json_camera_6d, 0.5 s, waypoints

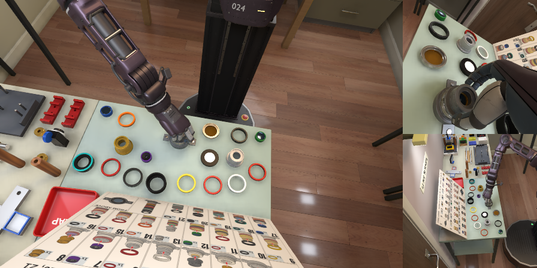R -65 -4 634, -8 45 89, 81 55 -21, 49, tips 13 8 104, 20 70 105, 6 70 105, -8 34 55, -18 33 50. Base. Camera 621, 8 -45 -89
{"arm": {"position": [-0.065, -0.004, 0.634], "rotation": [0.581, -0.703, 0.411, 0.810, 0.549, -0.206], "gripper": 0.049, "thumb": [0.013, 0.008, 0.104], "index": [0.020, 0.070, 0.105], "middle": [0.006, 0.070, 0.105], "ring": [-0.008, 0.034, 0.055], "little": [-0.018, 0.033, 0.050]}, "base": [0.000, 0.000, 0.000]}

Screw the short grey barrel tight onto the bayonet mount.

{"arm": {"position": [-0.064, -0.004, 0.635], "rotation": [0.147, -0.876, 0.459, 0.986, 0.167, 0.003], "gripper": 0.049, "thumb": [0.013, 0.008, 0.104], "index": [0.020, 0.070, 0.105], "middle": [0.006, 0.070, 0.105], "ring": [-0.008, 0.034, 0.055], "little": [-0.017, 0.033, 0.049]}, "base": [0.000, 0.000, 0.000]}
